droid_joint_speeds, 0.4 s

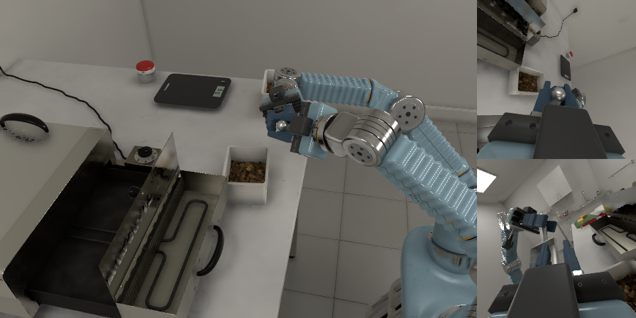R joints -12 37 6 49 74 80 -59, 572 37 1067, -9 99 15, 92 14 -38, 27. L joints -25 9 2 59 -2 55 32, 564 100 1116, 76 -52 -40, -12 -71 69, 25. Torso joints 252. Camera 450 804 1668, 20 -72 -67, -97 -23 -5

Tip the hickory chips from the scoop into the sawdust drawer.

[0.26, -0.10, 0.00, -0.06, 0.00, 0.24, 0.11, 0.71, 0.01, 0.01, -0.01, -0.01, -0.02, 0.00, -0.01, 1.00, 0.000]
